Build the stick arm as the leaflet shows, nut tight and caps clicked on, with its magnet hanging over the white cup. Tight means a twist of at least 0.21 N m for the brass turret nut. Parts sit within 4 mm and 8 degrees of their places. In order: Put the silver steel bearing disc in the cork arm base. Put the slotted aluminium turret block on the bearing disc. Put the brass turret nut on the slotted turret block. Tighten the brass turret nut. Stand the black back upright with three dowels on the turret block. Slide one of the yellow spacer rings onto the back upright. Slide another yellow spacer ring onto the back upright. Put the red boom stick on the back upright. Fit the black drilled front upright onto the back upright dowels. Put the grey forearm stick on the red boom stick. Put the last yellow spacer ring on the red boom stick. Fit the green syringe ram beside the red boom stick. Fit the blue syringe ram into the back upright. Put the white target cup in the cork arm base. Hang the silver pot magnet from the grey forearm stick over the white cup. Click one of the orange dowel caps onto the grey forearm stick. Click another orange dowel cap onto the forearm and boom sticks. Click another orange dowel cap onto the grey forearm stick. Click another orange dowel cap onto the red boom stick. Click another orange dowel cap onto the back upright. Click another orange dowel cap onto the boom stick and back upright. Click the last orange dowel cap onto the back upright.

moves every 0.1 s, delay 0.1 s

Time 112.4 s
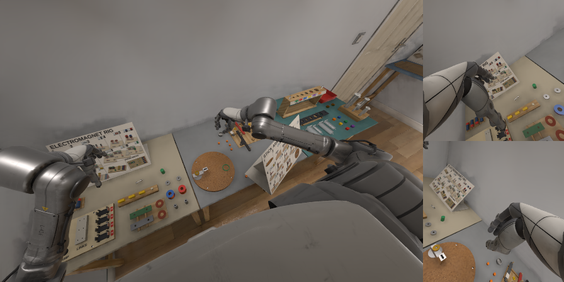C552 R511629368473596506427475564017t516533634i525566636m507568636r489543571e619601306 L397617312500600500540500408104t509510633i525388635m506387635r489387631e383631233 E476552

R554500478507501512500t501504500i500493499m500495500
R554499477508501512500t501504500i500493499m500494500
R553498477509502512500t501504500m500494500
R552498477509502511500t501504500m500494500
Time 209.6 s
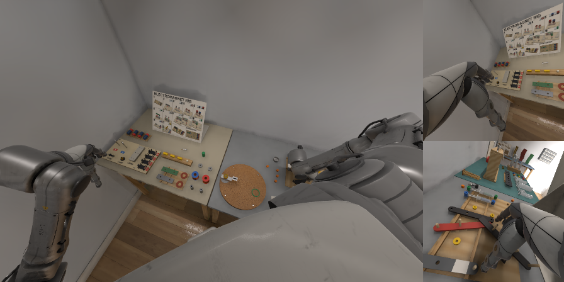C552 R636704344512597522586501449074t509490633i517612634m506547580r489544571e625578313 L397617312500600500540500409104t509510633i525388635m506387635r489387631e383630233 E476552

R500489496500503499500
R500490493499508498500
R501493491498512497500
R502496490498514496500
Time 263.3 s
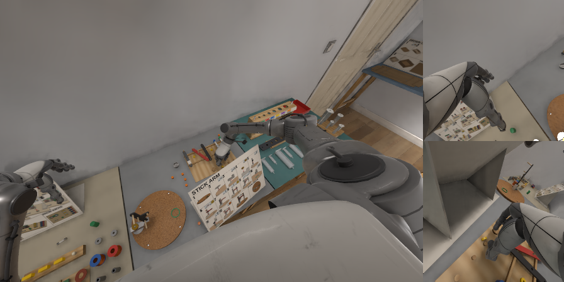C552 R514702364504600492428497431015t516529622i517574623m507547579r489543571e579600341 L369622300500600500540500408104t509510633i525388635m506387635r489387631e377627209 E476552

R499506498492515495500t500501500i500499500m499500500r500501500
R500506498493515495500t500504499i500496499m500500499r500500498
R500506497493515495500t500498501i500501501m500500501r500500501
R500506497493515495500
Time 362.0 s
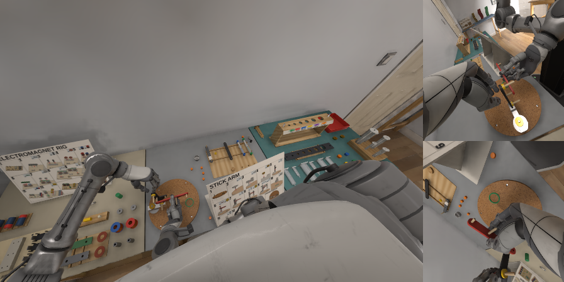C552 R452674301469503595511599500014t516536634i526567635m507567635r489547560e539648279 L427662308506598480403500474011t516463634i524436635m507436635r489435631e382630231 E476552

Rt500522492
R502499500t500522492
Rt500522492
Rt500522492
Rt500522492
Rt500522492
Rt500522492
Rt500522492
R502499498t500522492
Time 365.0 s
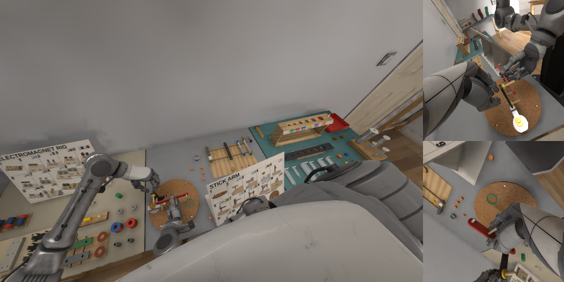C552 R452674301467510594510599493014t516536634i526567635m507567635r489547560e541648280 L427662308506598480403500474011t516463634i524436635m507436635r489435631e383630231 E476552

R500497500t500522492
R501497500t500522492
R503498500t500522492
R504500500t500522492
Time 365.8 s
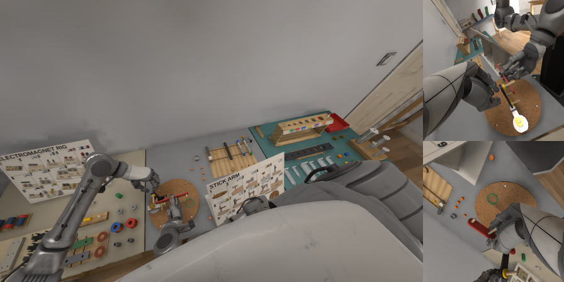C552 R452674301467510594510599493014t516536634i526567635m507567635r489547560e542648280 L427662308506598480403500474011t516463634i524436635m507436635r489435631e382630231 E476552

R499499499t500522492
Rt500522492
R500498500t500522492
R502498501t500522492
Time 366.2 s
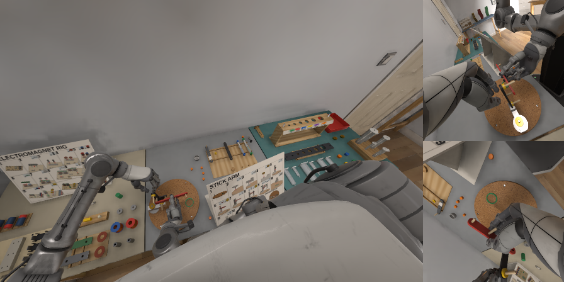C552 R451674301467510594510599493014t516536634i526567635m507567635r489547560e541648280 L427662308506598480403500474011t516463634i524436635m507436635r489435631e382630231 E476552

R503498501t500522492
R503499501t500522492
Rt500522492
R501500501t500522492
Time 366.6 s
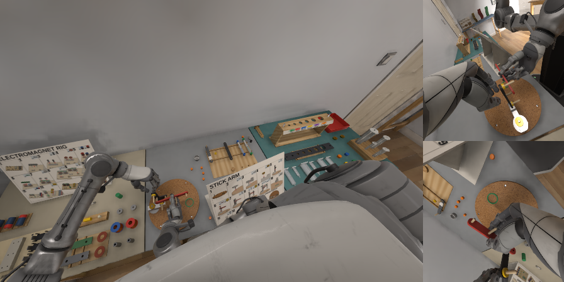C552 R451674302467510594510599493014t516536634i526567635m507567635r489547560e541648280 L427662308506598480403500474011t516463634i524436635m507436635r489435631e382630231 E476552

R500500501t500522492
Rt500522492
Rt500522492
Rt500522492
Rt500522492
Rt500522492
Rt500522492
R501499499t500522492
R502499497t500522492
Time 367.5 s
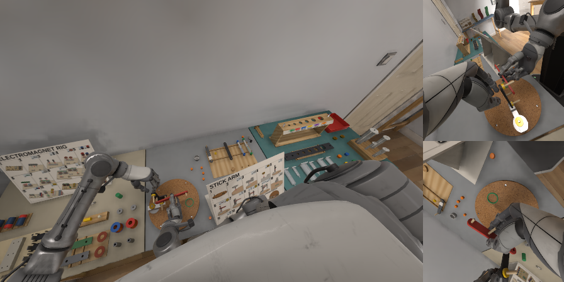C552 R451674302467510594510599493014t516536634i526567635m507567635r489547560e541648281 L427662308506598480403500474011t516463634i524436635m507436635r489435631e382630231 E476552

R502499495t500522492
R503499495t500522492
R503500495t500522492
Rt500522492
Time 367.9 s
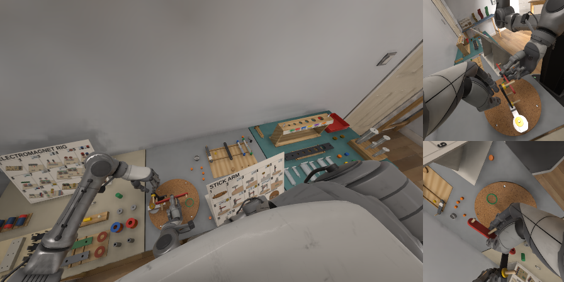C552 R452674300467510594510599493014t516536634i526567635m507567635r489547560e541648280 L427662308506598480403500474011t516463634i524436635m507436635r489435631e382630231 E476552

Rt500522492
R501499499t500522492
Rt500522492
Rt500522492
Rt500522492
Rt500522492
Rt500522492
Rt500522492
R501499501500499500500t500522492
R500499502t500522492
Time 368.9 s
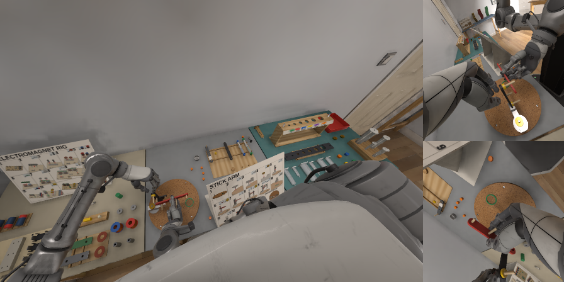C552 R452674300467510594510599493014t516536634i526567635m507567635r489547560e541648279 L427662308506598480403500474011t516463634i524436635m507436635r489435631e382630231 E476552

R501500502t500522492
R501500502t500522492
Rt500522492
R501500500t500522492
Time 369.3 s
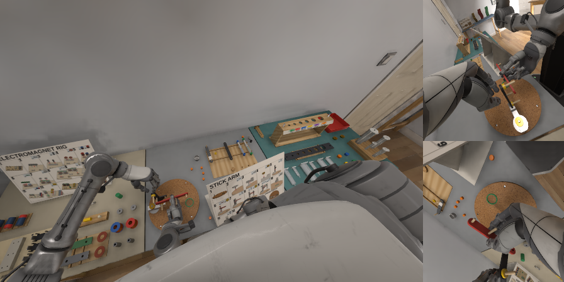C552 R451674301466510593510599493014t516536634i526567635m507567635r489547560e542648280 L427662308506598480403500474011t516463634i524436635m507436635r489435631e382630231 E476552

R500500500t500522492
R499500500t500522492
R500498499t500522492
R501497499t500522492
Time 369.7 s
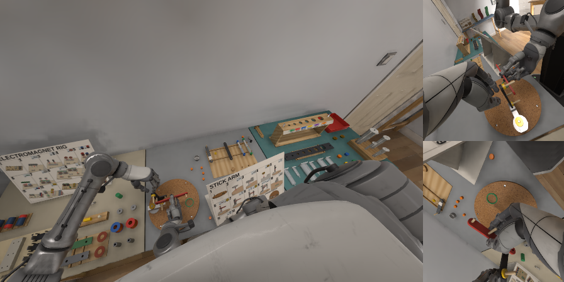C552 R451674301466510593510599493014t516536634i526567635m507567635r489547560e541648280 L427662308506598480403500474011t516463634i524436635m507436635r489435631e382630231 E476552

R502497500t500522492
R503498501t500522492
Rt500522492
R503500500t500522492
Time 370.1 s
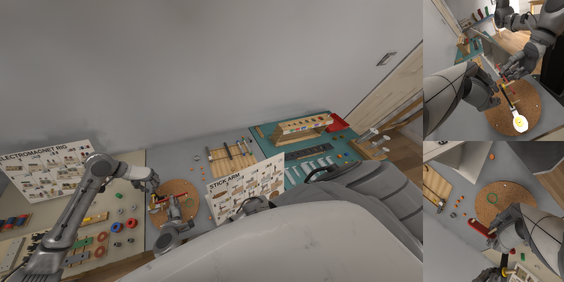C552 R451674301466510593510599493014t516536634i526567635m507567635r489547560e541648280 L427662308506598480403500474011t516463634i524436635m507436635r489435631e382630231 E476552

R502502500t500522492
R501502500t500522492
R499501499t500522492
R499499499t500522492
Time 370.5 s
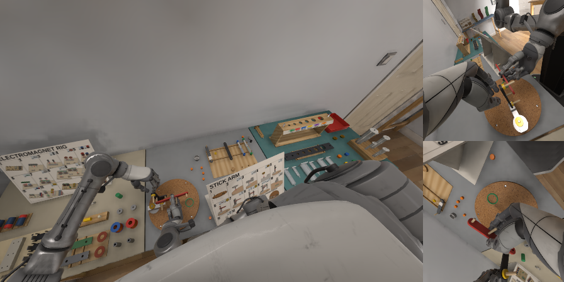C552 R451674301466510593510599493014t516536634i526567635m507567635r489547560e542648281 L427662308506598480403500474011t516463634i524436635m507436635r489435631e382630231 E476552

R499498499t500522492
R500497500t500522492
R502497501t500522492
R503498501t500522492
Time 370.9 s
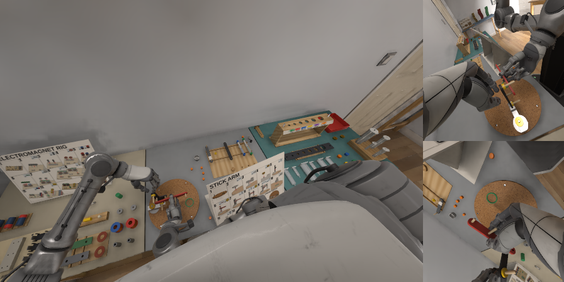C552 R451674301466510593510599493014t516536634i526567635m507567635r489547560e541648280 L427662308506598480403500474011t516463634i524436635m507436635r489435631e382630231 E476552

R503499501t500522492
R502500501t500522492
R501500501t500522492
R500500500t500522492
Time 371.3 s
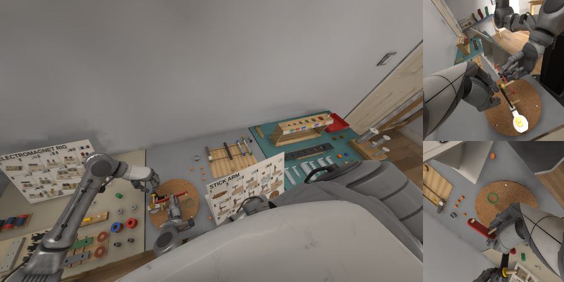C552 R451674302466510593510599493014t516536634i526567635m507567635r489547560e541648281 L427662308506598480403500474011t516463634i524436635m507436635r489435631e382630231 E476552

Rt500522492
Rt500522492
Rt500522492
Rt500522492
Rt500522492
Rt500522492
Rt500522492
R502499498t500522492
R503499496t500522492
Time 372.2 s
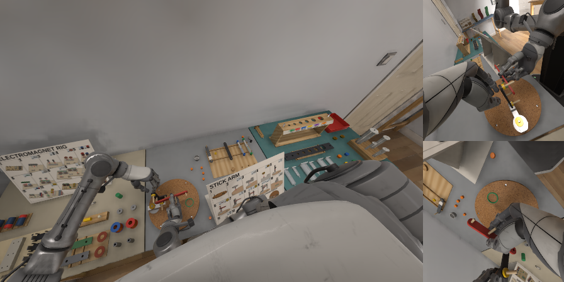C552 R451674302466510593510599493014t516536634i526567635m507567635r489547560e541648281 L427662308506598480403500474011t516463634i524436635m507436635r489435631e382630231 E476552

R503500495t500522492
R502500495t500522492
Rt500522492
Rt500521492m499488494
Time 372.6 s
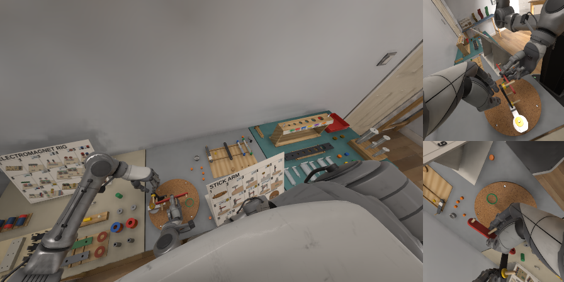C552 R451674300466510593510599493014t516536634i526567635m507567635r489547560e542648280 L427662308506598480403500474011t516463634i524436635m507436635r489435631e382630231 E476552

R502499499t500521492
Rt500522492
Rt500522492m499489495
Rt500522492
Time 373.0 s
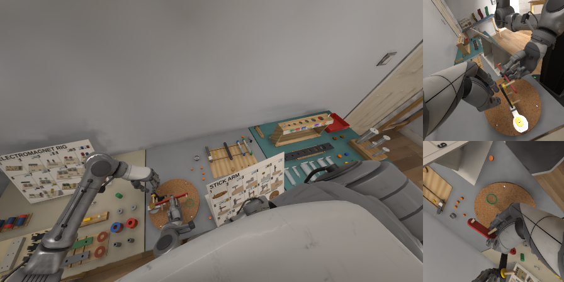C552 R452674300466510593510599493015t516536634i526567635m506566634r489547560e542648280 L427662308506598480403500474011t516463634i524436635m507436635r489435631e382630231 E476552

Rt500522492
Rt500522492
Rt500522492
R500500500501501500500t500522492
R500500501502502500500t500522492
Rt500522492
R501499501t500522492
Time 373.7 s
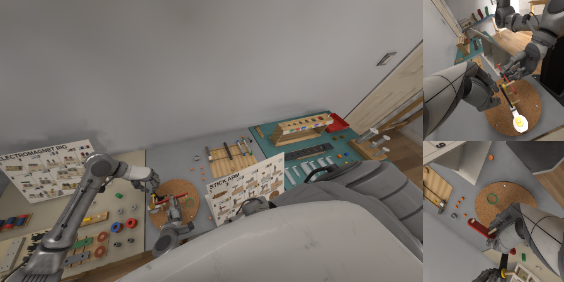C552 R451674300468509594510599494015t516536634i526567635m506566634r489547560e541648279 L427662308506598480403500474011t516463634i524436635m507436635r489435631e382630231 E476552

R501500501t500522492
R501501501t500522492
R500501500t500522492
R499499499t500522492
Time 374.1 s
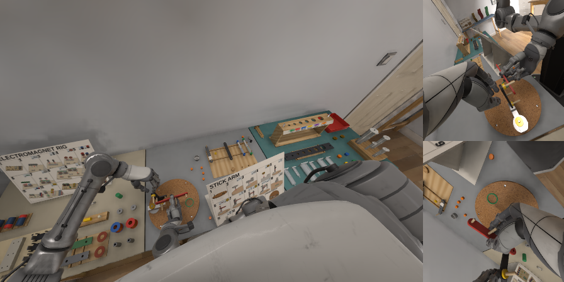C552 R451675301468509594510599494015t516536634i526567635m506566634r489547560e541648280 L427662308506598480403500474011t516463634i524436635m507436635r489435631e382630231 E476552

R499497499t500522492
R500497500t500522492
R502497500t500522492
R504497500t499522492m500490496
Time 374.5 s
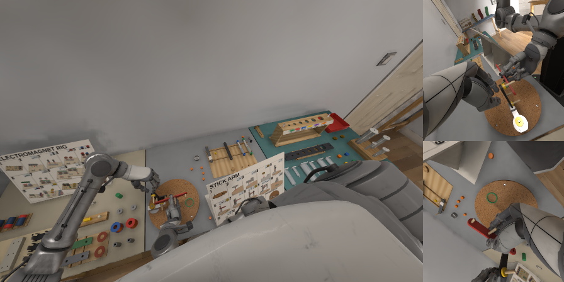C552 R451674301468509594510599494015t516536634i526567635m506566634r489547560e540648280 L427662308506598480403500474011t516463634i524436635m507436635r489435631e383630231 E476552

R505499500t499522492
R504501500t499522492
R502502500t499522492m499489495
R500502500t499522492
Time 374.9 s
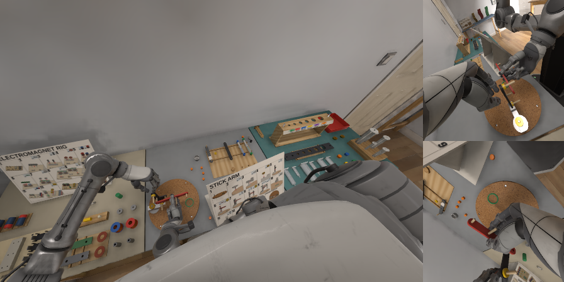C552 R452674301468509594510599494015t516536634i526567635m507567635r489547560e541648280 L427662308506598480403500474011t516463634i524436635m507436635r489435631e382630231 E476552

R498501499t499522492
R498500499t499522492
R499498500t499522492
R500497500t499522492
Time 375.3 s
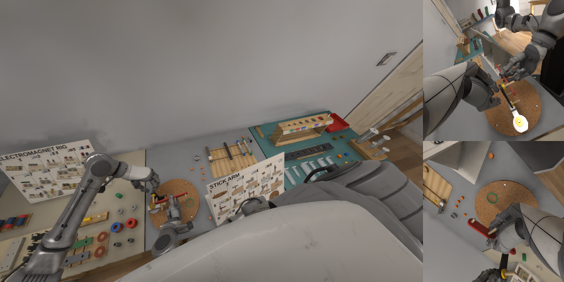C552 R451675301468509594510599494015t516536634i526567635m506567634r489547560e540648280 L427662308506598480403500474011t516463634i524436635m507436635r489435631e383630231 E476552

R502497501t499522492
R503497501t499522492
R503499501t499522492m500490496
R502500501t499522492
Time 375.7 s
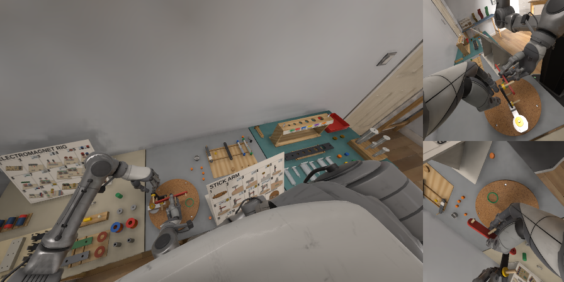C552 R451674302467509594510599494015t516536634i526567635m506566634r489547560e540648280 L427662308506598480403500474011t516463634i524436635m507436635r489435631e382630231 E476552

R501501501t499522492
Rt499522492
Rt499522492
Rt499522492
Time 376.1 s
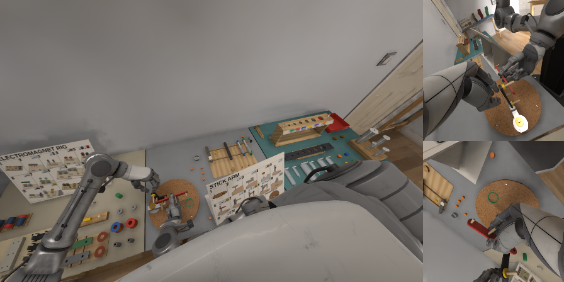C552 R451674302468509594510599494015t516536634i526567635m507567634r489547560e540648280 L427662308506598480403500474011t516463634i524436635m507436635r489435631e382630231 E476552

Rt499522492
Rt499522492
Rt499522492
Rt499522492
Rt499522492
R501499498t499522492
R502499496t499522492
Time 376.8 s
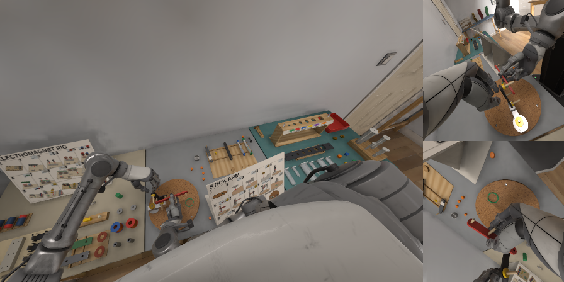C552 R451674302467509594510599494015t516536634i526567635m507567634r489547560e540648280 L427662308506598480403500474011t516463634i524436635m507436635r489435631e382630231 E476552

R503499495t499522492
R503499495t499522492
R502500496t499522492
Rt499522492
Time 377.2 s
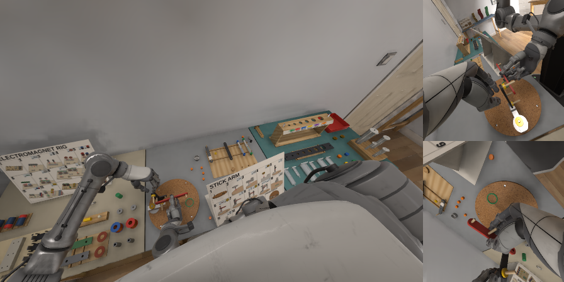C552 R451674300468509594510599494015t516536634i526567635m507567635r489547560e541648279 L427662308506598480403500474011t516463634i524436635m507436635r489435631e382630231 E476552

Rt499522492
R501499500t499522492
Rt499522492
Rt499522492
Rt499522492
Rt499522492
Rt499522492
Rt499522492 Le482485502
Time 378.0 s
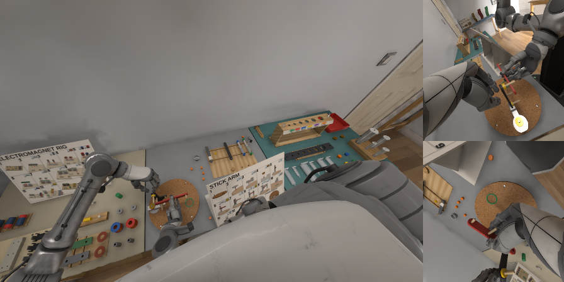C552 R451674300468509594510599494015t516536634i526567635m507567635r489547560e541648279 L427662308506598480403500474011t516463634i524436635m507436635r489435631e382630231 E476552

Rt499522492 Le464469504
Rt499522492 Le459460507
Rt499522492 Le462458509
Rt499522492 Le466457512
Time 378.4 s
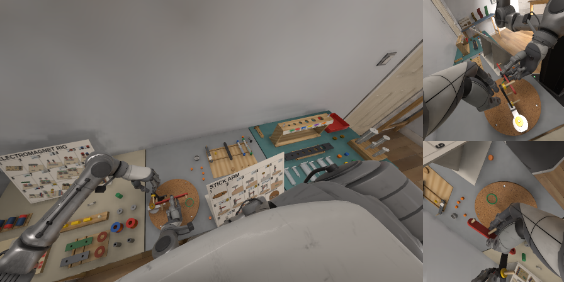C552 R451674300468509594510599494015t516536634i526567635m507567635r489547560e541648279 L427662308505598479403500474011t516463634i524435635m507436635r489435631e371619233 E476552

Rt499522492 Le470456514
Rt499522492 Le475456516
Rt499522492 Le479456518
Rt499522492 Le483458518
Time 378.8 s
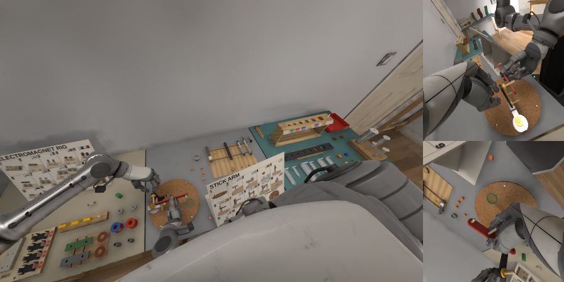C552 R451674300468509594510599494015t516536634i526567635m507567635r489547560e541648279 L427662308505598479403500474011t516463634i524435635m507436635r489435631e356596241 E476552

Rt499522492
Rt499522492 Le497490504
Rt499522492
Rt499522492
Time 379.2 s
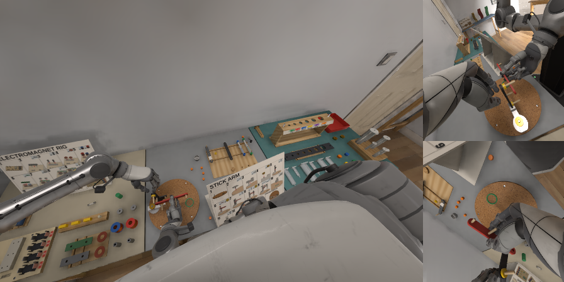C552 R451674300468509594510599494015t516536634i526567635m507567635r489547560e541648279 L427662308506598480403500474011t516463634i524435635m507436635r489435631e354590244 E476552

Rt499522492
R501499500501500500500t499527489i498486495m499487494 L501499499
Rt500528488 L502499497
R502500500501499500500t500529488i498485494m499486494 L502499496
R502500500501499500500t500529488
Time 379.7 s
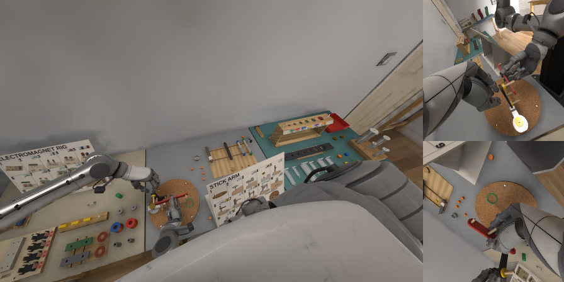C552 R451674300468508594510599495014t516536634i526566635m506567635r489547560e541648279 L427662307506598480403500474011t516463634i524435635m507436635r489435631e354590243 E476552

Rt500529489
R500499501t500529488i497486495
R500499502t500530488
R500499502t500530488
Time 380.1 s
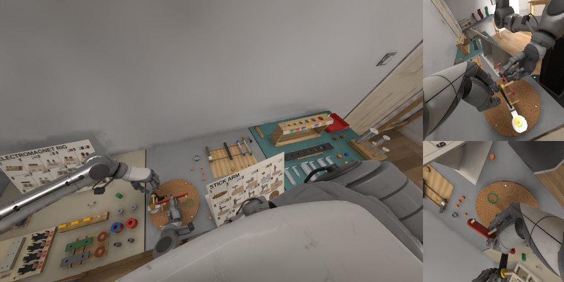C552 R451674301467507594511599496014t516536634i527566635m506566635r489547560e541648280 L427662307506598480403500474011t516463634i524435635m507436635r489435631e354590243 E476552

R501499502t500530488
R501499502t500530488
R501500502t500530488
R500500502t500530488 Li501501500
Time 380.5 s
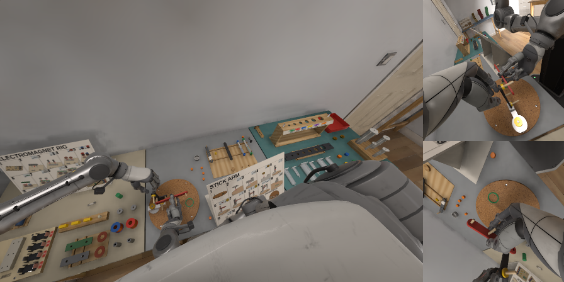C552 R451674301467507594511599496014t516536634i527566635m506566635r489547560e541648280 L427662307506598480403500474011t516463634i524435635m507436635r489435631e354590243 E476552

R500499502t500530488
R501499502t500530488
Rt500530488
R501499501t500530488
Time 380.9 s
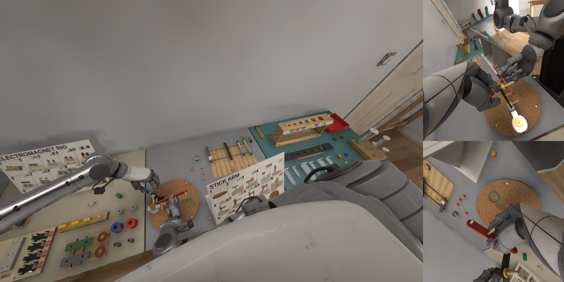C552 R451674303467507594511599496014t516536634i527566635m506566635r489547560e541648281 L427662307506598480403500474011t516463634i525436635m507436635r489435631e354590243 E476552

Rt500530488
Rt500530487i496485494
Rt500530487
Rt500530488
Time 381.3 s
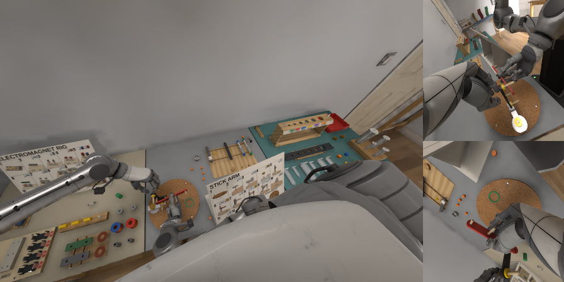C552 R451674303467507594511599496014t516536634i527566635m506566635r489547560e541648281 L427662307506598480403500474010t516463634i525436635m507436635r489435631e354590243 E476552

Rt500529488 Li500499500
Rt500529488i498484494
Rt500529488
Rt500529488 Li499500500
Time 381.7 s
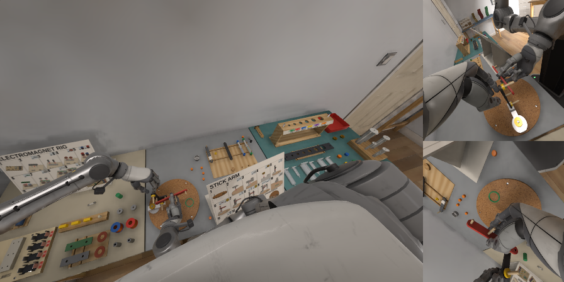C552 R451674303467507594511599496014t516536634i526566635m506566634r489547560e541648281 L427662307506598480403500474011t516463634i525436635m507436635r489435631e354590243 E476552

R501499499501501501500t500530487 L501499500
R501499497501503500500t500530487 L501499501
R501500496501505500500t500530487 L501499501
R501500497501505500500t500530487 Li501500500
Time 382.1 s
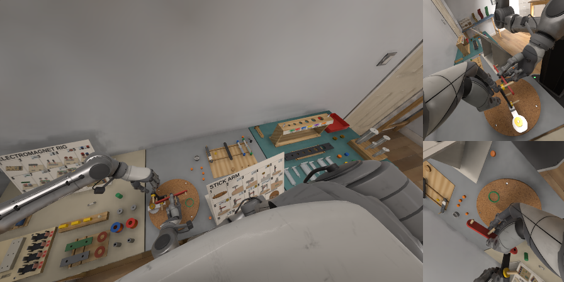C552 R451674302469506595510599497014t516536634i527566635m506566635r489547560e540648280 L427662307506598480403500474011t516463634i524436635m507436635r489435631e354590243 E476552

R501499497501505500500t500529488
R501499496501505500500t500529488
Rt500530488
Rt500530488
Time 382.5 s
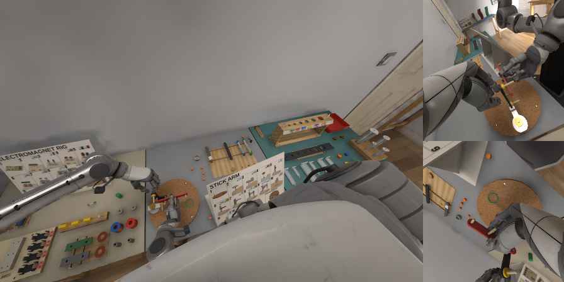C552 R451674301476505597510599498014t516536634i527566635m506566635r489547560e537648277 L427662307506598480403500474011t516463634i525436635m507436635r489435631e354590243 E476552

Rt500530488
Rt500530487
Rt500530487
Rt500530487
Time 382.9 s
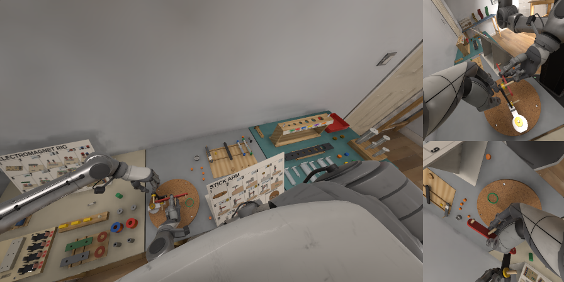C552 R451674301476505597510599498014t516536634i527566635m506566635r489547560e537648276 L427662307506598480403500474011t516463634i525436635m507436635r489435631e354590243 E476552

Rt500530487
R501499500t500530488
Rt500530488
Rt500530488
